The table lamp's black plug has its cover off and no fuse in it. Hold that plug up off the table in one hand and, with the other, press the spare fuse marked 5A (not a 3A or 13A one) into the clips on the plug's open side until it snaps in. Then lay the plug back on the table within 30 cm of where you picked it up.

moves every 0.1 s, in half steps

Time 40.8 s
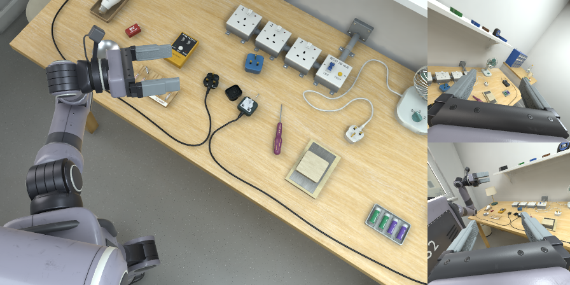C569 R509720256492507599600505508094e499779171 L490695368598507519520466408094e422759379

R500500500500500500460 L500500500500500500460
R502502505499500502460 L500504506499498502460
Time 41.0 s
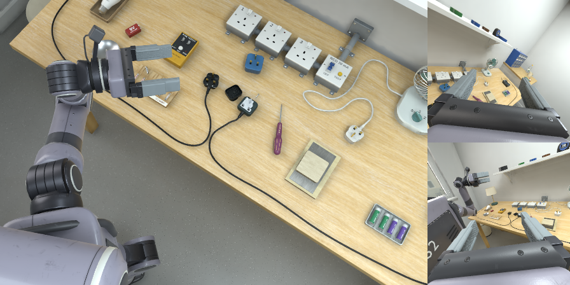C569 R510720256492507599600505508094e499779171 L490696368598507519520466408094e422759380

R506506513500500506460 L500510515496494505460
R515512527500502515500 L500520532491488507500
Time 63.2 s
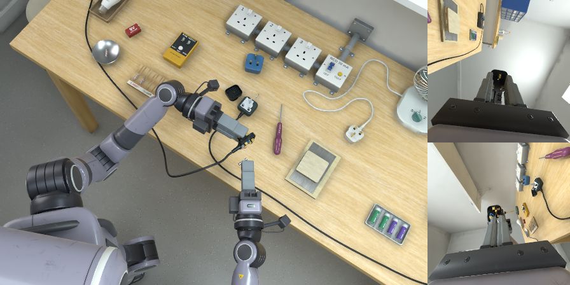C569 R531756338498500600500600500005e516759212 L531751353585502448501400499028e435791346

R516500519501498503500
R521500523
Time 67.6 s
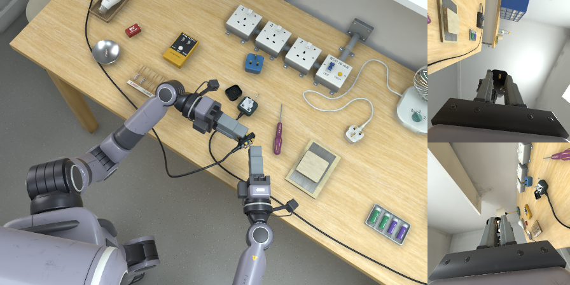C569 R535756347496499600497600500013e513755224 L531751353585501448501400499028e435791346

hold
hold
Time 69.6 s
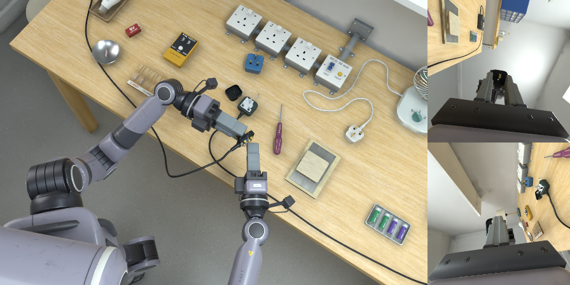C569 R534756350498500600497600500000e512755226 L530751354586502448501400498028e434791347

R504498489
R512498475500498500540
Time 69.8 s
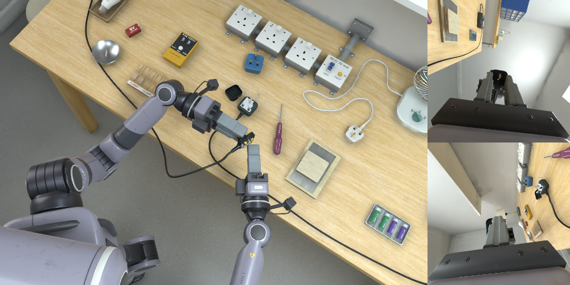C569 R535756348497499600497600500000e513755225 L531751353585501448501400499028e434791346

R514500454
R507500438
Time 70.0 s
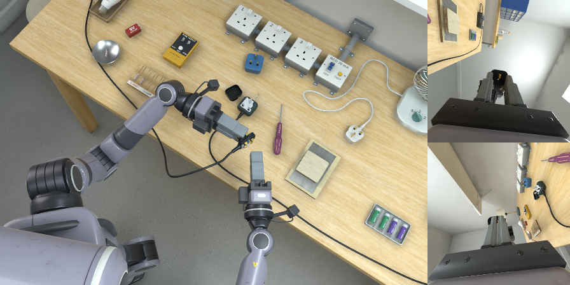C569 R536756342497500600497600500019e515755220 L531751353585501448501400499028e435791346

R502500430 L500500500
R499500426
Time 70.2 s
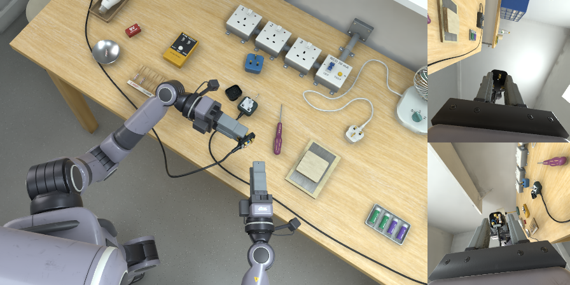C569 R536756334497500600497600500040e518756211 L531751353585501448501400499028e435791346

R499500431
R500500440
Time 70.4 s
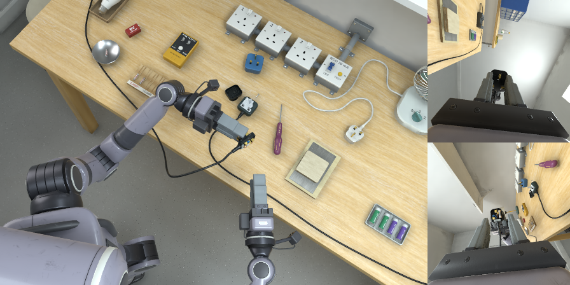C569 R536756328498500600498600500040e520756203 L531751353585501448501400499028e435791346

R498502456
R500502474
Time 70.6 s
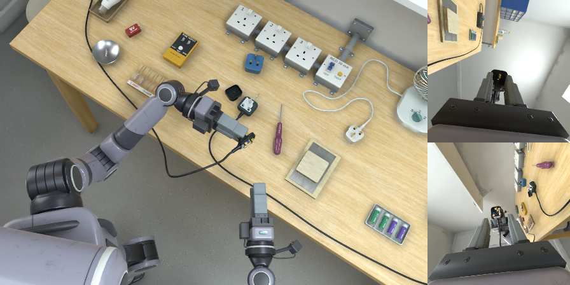C569 R536756322497500600497600500040e521756197 L531751353585501448501400499028e435791346

R500500489
hold
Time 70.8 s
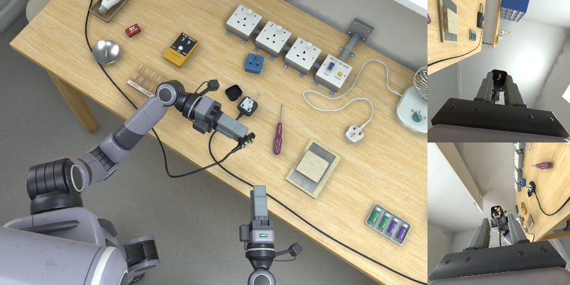C569 R536757321497500600497600500040e521756196 L531751353585501448501400499028e435791346

hold
L500504506502500505500
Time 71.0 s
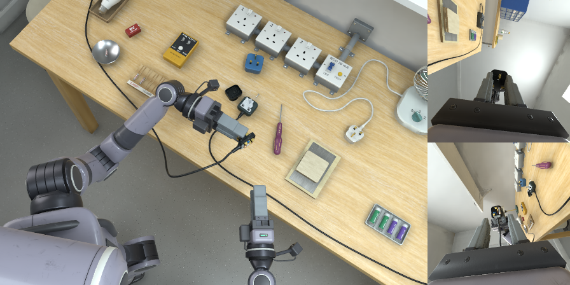C569 R536756322497500600497600500040e521756196 L531751353585502448501400499028e435791346

L498510516505498509500
L495518528511494515500
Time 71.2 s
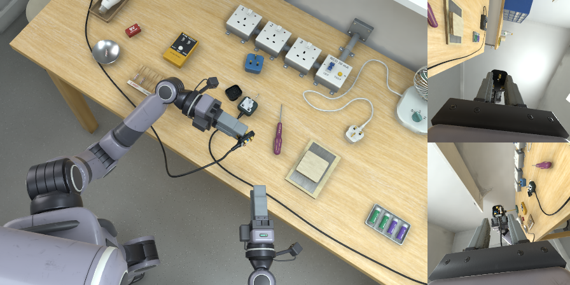C569 R536756322497500600497600500040e521756196 L530753355586507449505400496028e434790348

L491526539515492523500
L491530546518490526500
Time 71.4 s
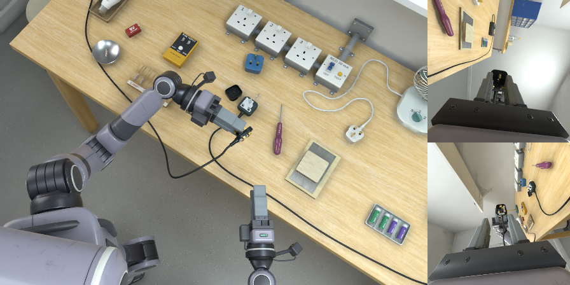C569 R536756322497500600497600500040e521756196 L529756360586518453515402490028e432788352

L491532550519490527500
L491532550521490528500
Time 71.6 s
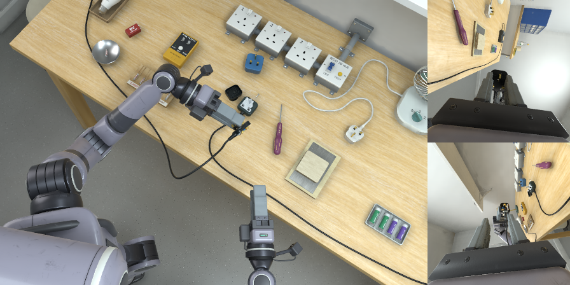C569 R536756322497500600497600500040e521756196 L528759366585531458526405483028e430785357

L488530551521490528500
L487530551519490527500
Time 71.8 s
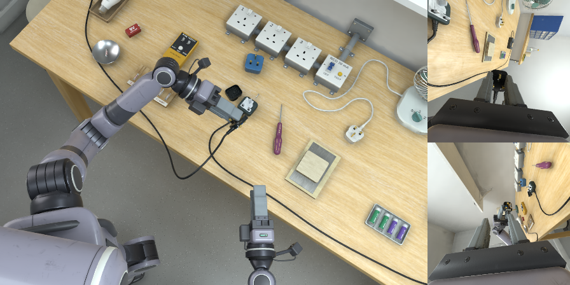C569 R536756322497500600497600500040e521756196 L527763371583543464537410477027e429781362

L487532551519490529500
L488530551521490528500
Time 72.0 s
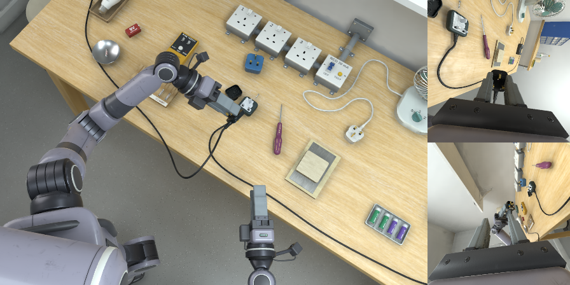C569 R536756322497500600497600500040e521756196 L526766377579554471547416472027e428778366

L488528551521490528500e499468530
L487528551519490527500
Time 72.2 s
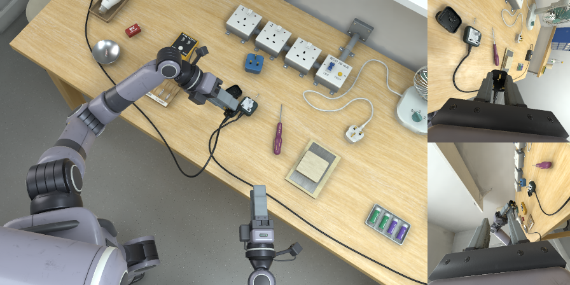C569 R536756322497500600497600500040e521756196 L524769382574564479557424468027e427774369

L486528552519490527500
L486528552521490528500
